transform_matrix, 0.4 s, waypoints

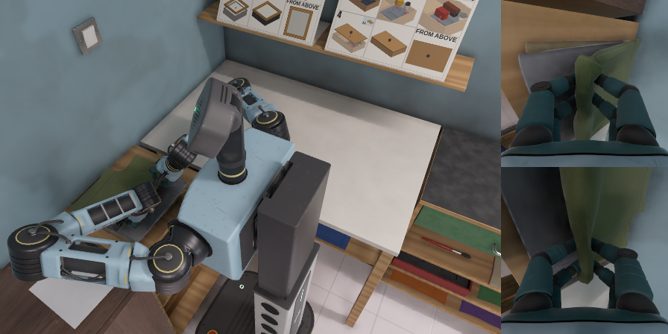R 424 -102 81, 57 0 -82, 82 0 57, 3, tips 18 -10 129, 19 9 129, -19 10 130, -19 -8 129. L 423 77 80, 58 0 -82, 82 1 58, 4, tips 19 13 129, 19 -8 128, -19 -7 128, -19 13 130. Base. Camera -263 458 1072, 33 -57 -75, -87 -49 -2
right matrix: -0.006 0.819 0.574 0.424 1.000 0.004 0.005 -0.102 0.001 0.574 -0.819 0.081; gripper: 0.003; thumb: 0.018 -0.010 0.129; index: 0.019 0.009 0.129; middle: -0.019 0.010 0.130; ring: -0.019 -0.008 0.129
left matrix: -0.008 0.817 0.577 0.423 1.000 0.008 0.002 0.077 -0.003 0.577 -0.817 0.080; gripper: 0.004; thumb: 0.019 0.013 0.129; index: 0.019 -0.008 0.128; middle: -0.019 -0.007 0.128; ring: -0.019 0.013 0.130
base: 0.000 0.000 0.000

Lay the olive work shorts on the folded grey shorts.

right matrix: -0.004 0.843 0.539 0.405 1.000 0.004 0.000 -0.102 -0.002 0.539 -0.843 0.065; gripper: 0.000; thumb: 0.019 0.006 0.120; index: 0.019 -0.018 0.113; middle: -0.019 -0.017 0.113; ring: -0.019 0.018 0.113
left matrix: -0.009 0.841 0.541 0.404 1.000 0.010 0.000 0.077 -0.005 0.541 -0.841 0.064; gripper: 0.000; thumb: 0.018 -0.005 0.121; index: 0.019 0.016 0.113; middle: -0.019 0.016 0.114; ring: -0.019 -0.017 0.113
base: 0.000 0.000 0.001
